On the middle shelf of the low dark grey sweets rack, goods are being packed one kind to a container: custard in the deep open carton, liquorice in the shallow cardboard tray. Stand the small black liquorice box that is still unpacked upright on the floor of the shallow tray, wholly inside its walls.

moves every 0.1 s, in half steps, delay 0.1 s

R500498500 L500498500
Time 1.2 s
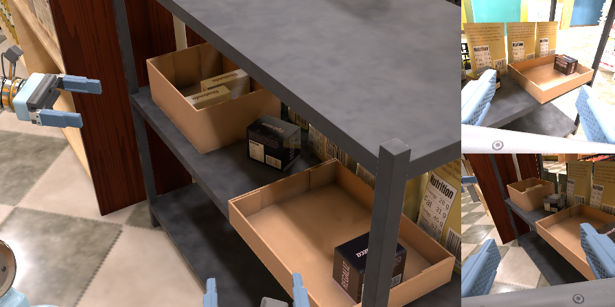C536 R500643372497514599600499503094e429602306 L426646488598507482481510402094e353602431

L509502503498504502500
L526510508497508507500
L546520516494514511500
L563528525493518516500
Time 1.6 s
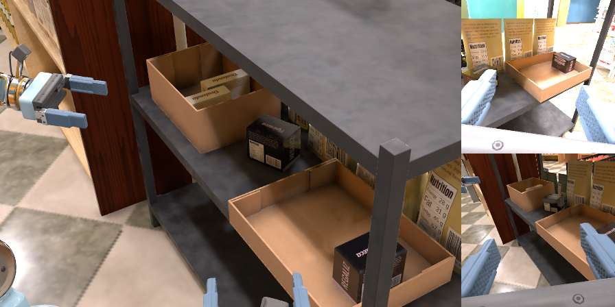C536 R500643372497515599600499503094e429602306 L429647489597510478477508403094e354602434

L577534533493524519500
L588536537494526521500
L591532543494524521500
R498496498 L592526547496522523500
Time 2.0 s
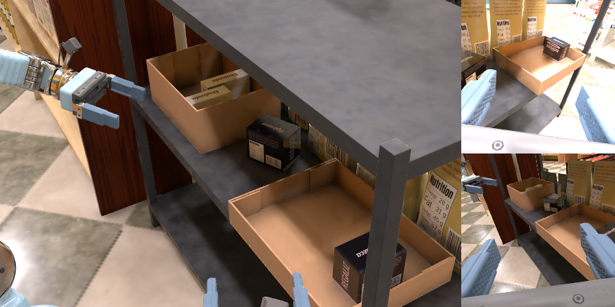C536 R500644372498515599600499503094e429602306 L445655496590521461461499408094e364604451

L592522551500520522500
L591516553503518520500
L593516553505514519500
L595516552507510519500
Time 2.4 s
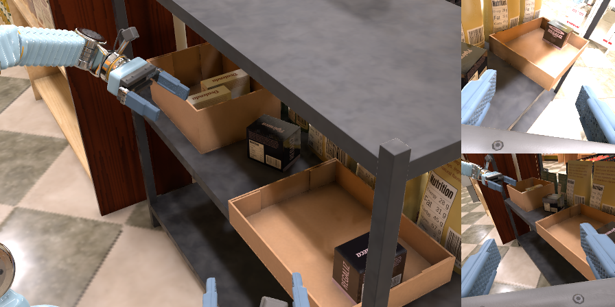C536 R500643372498515599600499503094e429602306 L464660507579535449448492415094e381612468

L596516548511506518500
L599520545516504520500
L601526541518500519500
L602532535520498519500
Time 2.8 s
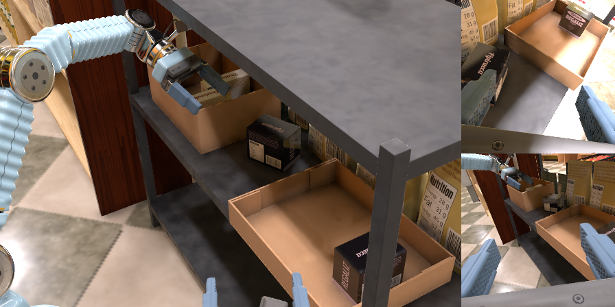C536 R500643372498515599600499503094e429602306 L485664516569550448444491417094e399623479

L602540527522494519500
L601546519522492519500
L592544512522490519500
L581540510519490517500
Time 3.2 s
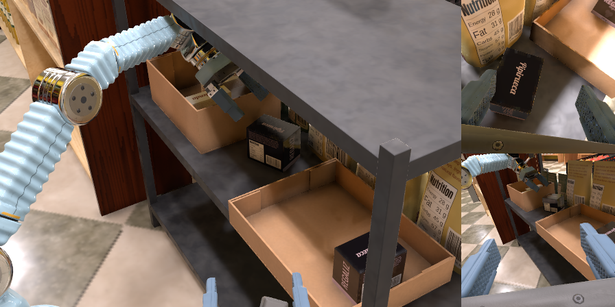C536 R500643372498515599600499503094e429602306 L505673521563565458448495415094e417637482

L562530505516490511500
L543522503512492508500
L523510502
hold
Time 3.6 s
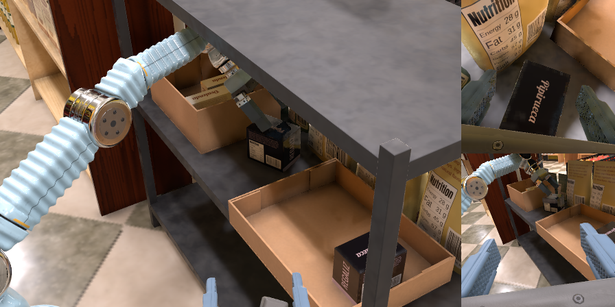C536 R500643372497515599600499503094e429602306 L517680522559574468453500412094e429648481

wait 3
L500496498
hold
L498494498
L498494498
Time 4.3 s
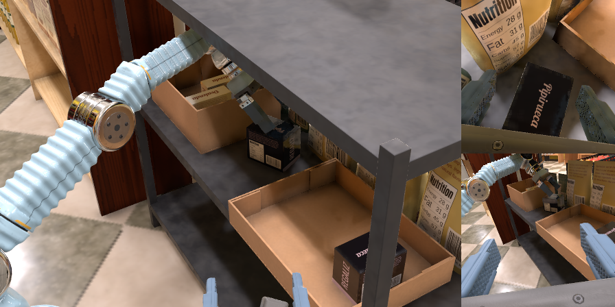C536 R500643372497515599600499503094e429602306 L518680522559574468453500412094e431651481

L498494498
hold
hold
L499512494502500502500
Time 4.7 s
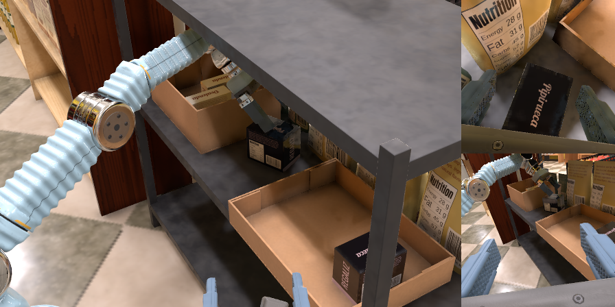C536 R500643372497515599600499503094e429602306 L517680522559574469453500412094e431651481

L498528490
L500546486503500504500
L502556487
L505552491
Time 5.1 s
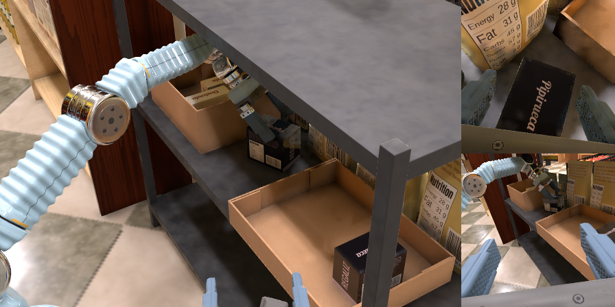C536 R500643372497515599600499503094e429602306 L518687520558576470453500412094e429646480

L503540495
L501526496
L502514498
L500502498
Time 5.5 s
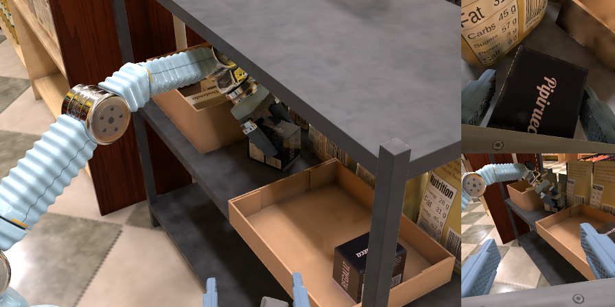C536 R500643372497515599600499503094e429602306 L519696519558576470453500412094e429645479

hold
hold
L500496500500500500474
hold
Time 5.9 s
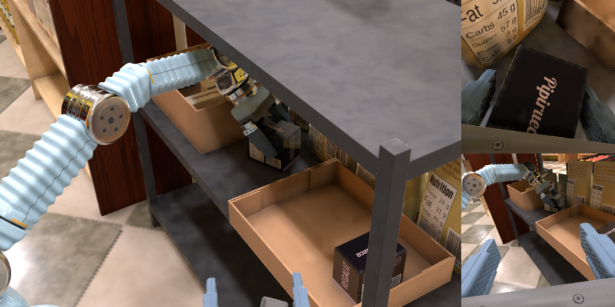C536 R500643372497515599600499503094e429602306 L519696519558576470453500412094e429645479

hold
hold
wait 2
L498494498500500500493
L495476497
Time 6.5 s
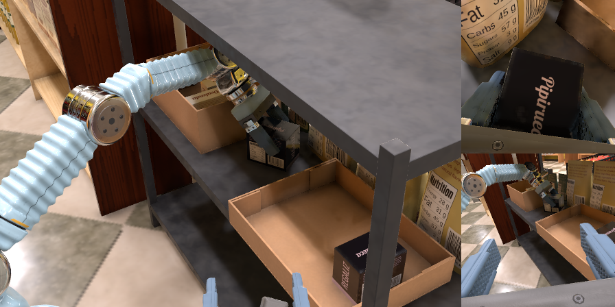C536 R500643372497515599600499503094e429602306 L519696519558576469453500412075e430646479

L491450494
L489422484502496500500
L491410473500492500500
L501424461500486500500
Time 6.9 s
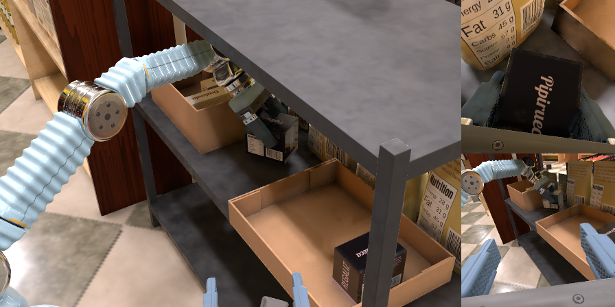C536 R500643372497515599600499503094e429602306 L517688518558576470454500411074e428641477

L507452460500484500500
L505476471500488500500
hold
L498496498500500500500
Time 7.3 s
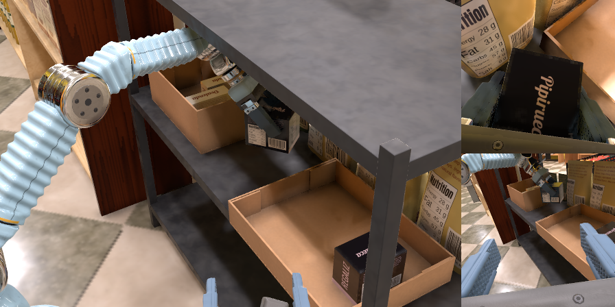C536 R500643372497515599600499503094e429602306 L518677511561576476463500407074e424630470

hold
hold
L505494483500492500500
L512492465500484498500
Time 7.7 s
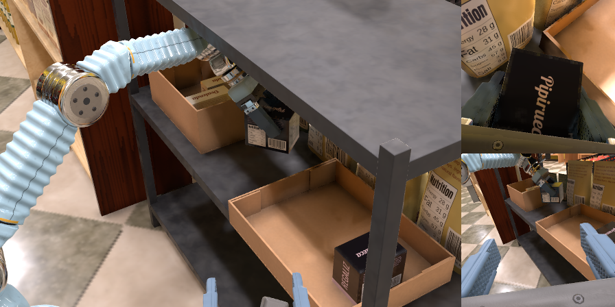C536 R500643372497515599600499503094e429602306 L518677511561576476463500407074e424629470

L519490448500478498500
L521494437500472500500
L526494428500468500500
L527494424500466500500
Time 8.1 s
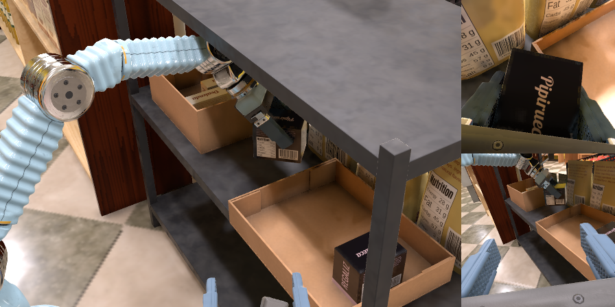C536 R500643372497515599600499503094e429602306 L523677499564575487480500402074e421621462

L527496424500466500500
L527496422500464502500
L527496424500464502500
L529496422500464500500
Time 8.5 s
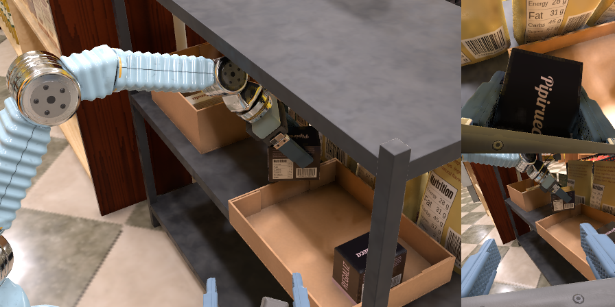C536 R500643372497515599600499503094e429602306 L528677484565576503505500400074e420613448

L527498422500464500500
L525502424500466500500e540506379
L524522427500468500500e550524367
L521544435502470500500e553540373
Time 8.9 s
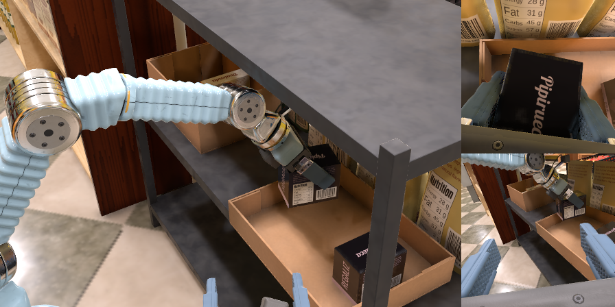C536 R500643372497515599600499503094e429602306 L534678468563576519529500404074e426612428

L513560459502480500500e543540411
L505562481e534534451
L497552496500498500500e525524479
L498538500e518518489
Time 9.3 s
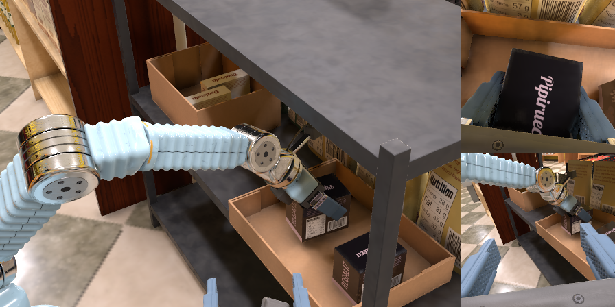C536 R500643372497515599600499503094e429602306 L536690461560575527540500408074e435619408

L498520500e511510496
L498512500
hold
L498502500
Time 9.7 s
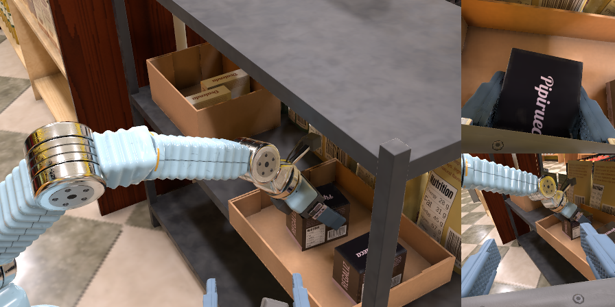C536 R500643371497514599600499503094e429602306 L536695461560575527540500409074e437621407

hold
hold
L498496500500500500500
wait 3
L498498500500500500520
hold
hold
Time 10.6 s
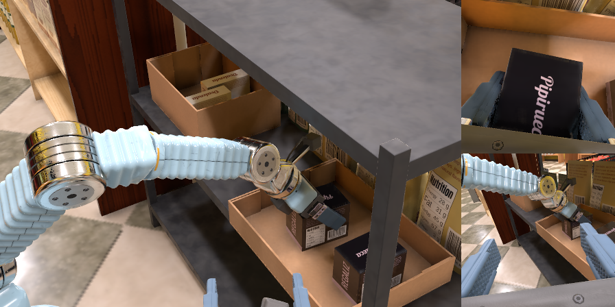C536 R500643371497514599600499503094e429602306 L536695461560575527540500409082e437621407

hold
L496492499
L483480493
L467464487
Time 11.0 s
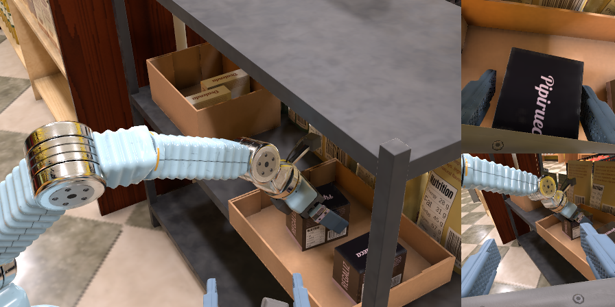C536 R500643371497514599600499503094e429602306 L536695461560575527540500409094e436621407

L452446480
L439436476
L424436473
L414444473e423466455
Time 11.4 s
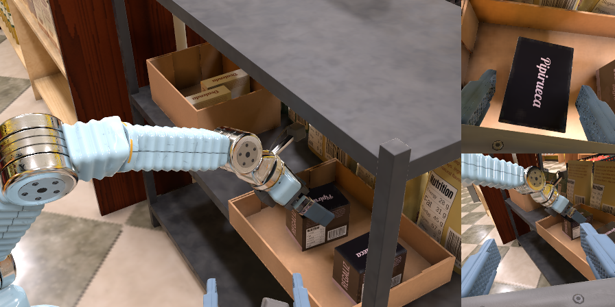C536 R500643371497514599600499503094e429602306 L527685457561575527540500408094e427614403

L412458475500500502500
L423472479
L439484486
L456492490
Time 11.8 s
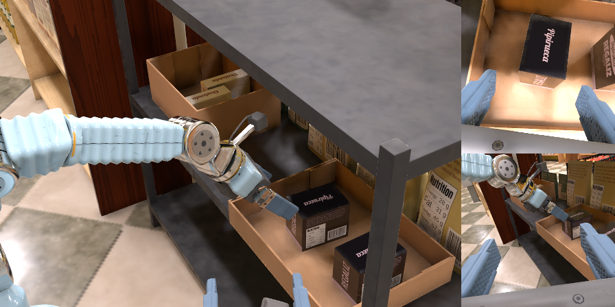C536 R500643371497514599600499503094e429602306 L511677452560575527540500408094e411608396

L477496496
L492496499
hold
hold
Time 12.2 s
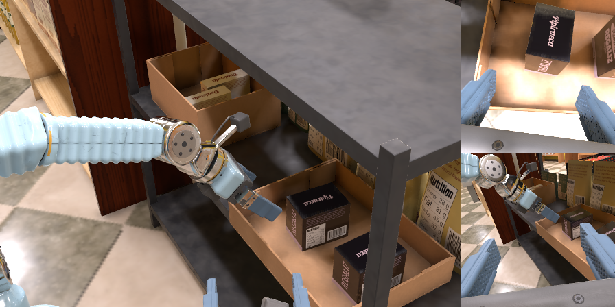C536 R500643371497514599600499503094e429602306 L505676451560575527540500408094e406606395

hold
hold
L496498503
hold
hold
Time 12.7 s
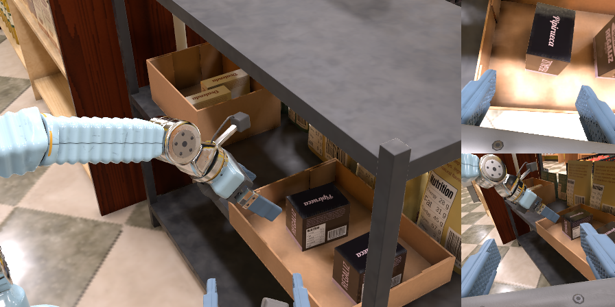C536 R500643371497514599600499503094e429602306 L505676451560575527540501408094e406606395

hold
hold
hold
hold
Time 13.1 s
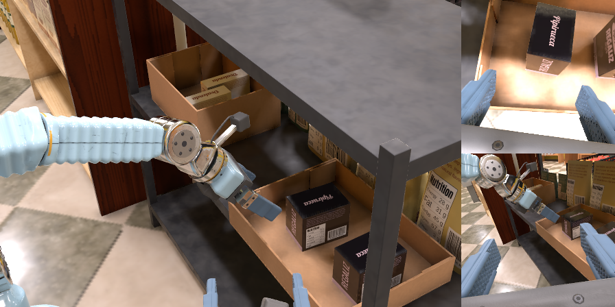C536 R500643371497514599600499503094e429602306 L505676451560575527540500408094e406606395

hold
hold
hold
hold
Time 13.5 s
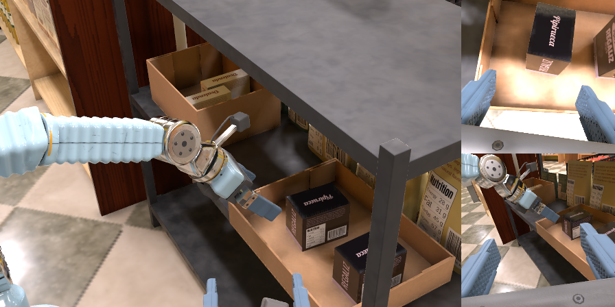C536 R500643371497514599600499503094e429602306 L505676451560575527540501408094e406606395

done
